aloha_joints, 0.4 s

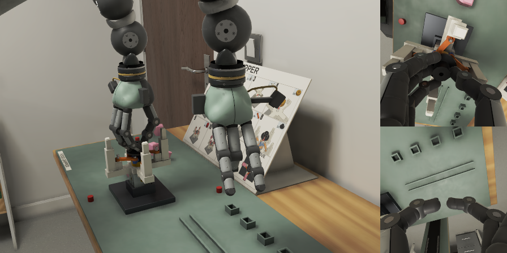R joints 122 48 -125 110 -73 16 -107, 501 -288 182, 0 0 -100, -26 -97 0, 8, tips 0 -13 129, 23 103 129, 0 12 131, -23 101 130. L joints 119 7 -121 112 -54 17 25, 433 1 147, 0 0 -100, 98 20 0, 21, tips 0 17 144, 23 -13 145, 0 -22 147, -23 -10 145. Torso joints 779. Base. Camera 172 -856 479, 40 86 -32, 90 -43 -4
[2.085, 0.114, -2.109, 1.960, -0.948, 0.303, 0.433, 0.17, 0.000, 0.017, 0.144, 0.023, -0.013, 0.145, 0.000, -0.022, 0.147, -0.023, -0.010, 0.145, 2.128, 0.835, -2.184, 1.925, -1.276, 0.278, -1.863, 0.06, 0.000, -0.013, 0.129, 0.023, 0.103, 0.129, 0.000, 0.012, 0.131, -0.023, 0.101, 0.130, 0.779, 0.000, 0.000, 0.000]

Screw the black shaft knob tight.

[2.166, 0.059, -2.198, 1.974, -0.822, 0.334, -0.434, 0.05, 0.000, 0.014, 0.144, 0.023, -0.015, 0.146, 0.000, -0.014, 0.145, -0.023, -0.012, 0.146, 2.127, 0.835, -2.184, 1.926, -1.276, 0.278, -1.863, 0.06, 0.000, -0.013, 0.129, 0.023, 0.103, 0.129, 0.000, 0.012, 0.131, -0.023, 0.103, 0.130, 0.780, 0.000, 0.000, 0.000]
